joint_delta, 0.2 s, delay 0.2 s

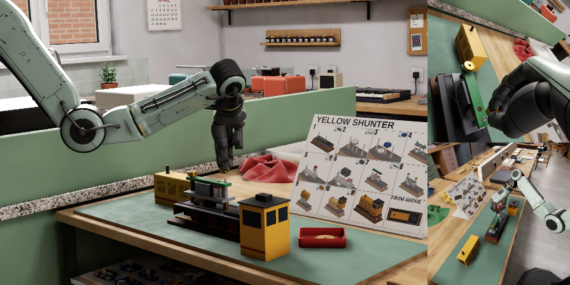R joints 46 26 87 40 -102 -69, 555 -302 189, 5 2 -100, 81 58 5, 6, tips 20 44 147, 30 66 148, 8 73 150, -13 52 68. Torso joints 787. Camera -829 -1331 532, 78 60 -17, 60 -80 -4

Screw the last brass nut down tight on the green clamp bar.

R501502476502497469494t500505499i500501501m500495498r500500500
